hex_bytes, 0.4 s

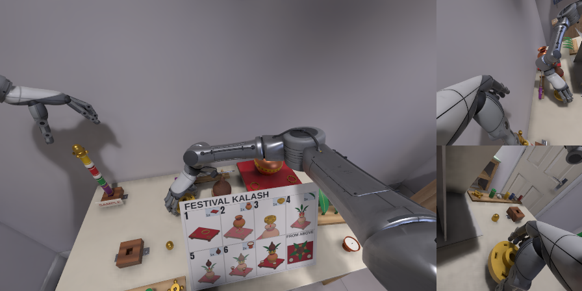R -136 632 371, 0 100 0, -75 0 -66, 94, tips 10 -4 134, 25 106 135, 6 108 135, -11 108 131. L -430 289 408, 11 99 0, -63 7 -77, 104, tips 9 10 133, 25 -112 135, 6 -113 135, -11 -113 131. Base. Head -4 41. Camera 1400, 0 65 76, 100 0 0

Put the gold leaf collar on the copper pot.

80280681A8008008001C08098238057FF7EA8017F37C48048017F0800800800800800800800000800800800800800800800800800800800800800800800800800
